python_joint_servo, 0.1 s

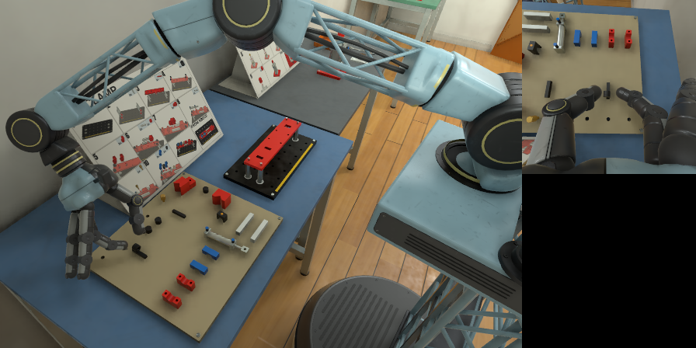R joints -20 72 35 59 -11 89 -51, 595 487 925, -63 -8 -77, -13 99 1, 24, tips 0 -25 176, 30 121 160, 0 23 178, -30 125 157. Torso joints 584. Camera 109 683 1547, 42 -60 -68, -79 -61 5
arm.servo_j([-0.341, 1.257, 0.616, 1.033, -0.198, 1.548, -0.887])
arm.gripper.move(0.024)
arm.move_thumb(0.000, -0.025, 0.176)
arm.move_index(0.030, 0.121, 0.160)
arm.move_middle(0.000, 0.023, 0.178)
arm.move_ring(-0.030, 0.125, 0.157)
torso.move(0.584)

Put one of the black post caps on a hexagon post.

arm.servo_j([-0.342, 1.260, 0.615, 1.030, -0.199, 1.549, -0.888])
arm.move_thumb(0.000, -0.025, 0.175)
arm.move_index(0.030, 0.125, 0.156)
arm.move_ring(-0.030, 0.124, 0.157)
